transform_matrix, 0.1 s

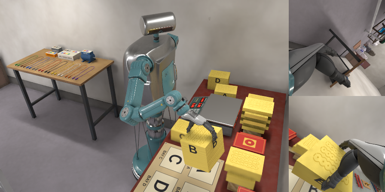R 494 -493 1144, 25 -6 -97, 94 -21 26, 96, tips 15 -25 116, 22 117 118, 4 116 119. L -379 236 740, -92 2 39, 39 1 92, 96, tips 15 12 123, 21 -106 124, 4 -106 125. Base. Camera 692 -1350 1933, -42 73 -54, 89 46 -7
right matrix: 0.220 0.943 0.251 0.494 0.976 -0.212 -0.058 -0.493 -0.001 0.258 -0.966 1.144; gripper: 0.096; thumb: 0.015 -0.025 0.116; index: 0.022 0.117 0.118; middle: 0.004 0.116 0.119
left matrix: -0.013 0.391 -0.920 -0.379 -1.000 0.014 0.020 0.236 0.021 0.920 0.391 0.740; gripper: 0.096; thumb: 0.015 0.012 0.123; index: 0.021 -0.106 0.124; middle: 0.004 -0.106 0.125
base: 0.000 0.000 0.000

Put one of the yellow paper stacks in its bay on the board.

right matrix: 0.155 0.954 0.258 0.473 0.988 -0.149 -0.043 -0.524 -0.003 0.261 -0.965 1.106; thumb: 0.015 -0.002 0.124; index: 0.020 0.099 0.124; middle: 0.005 0.107 0.121
left matrix: -0.012 0.391 -0.920 -0.379 -1.000 0.015 0.019 0.236 0.021 0.920 0.391 0.740
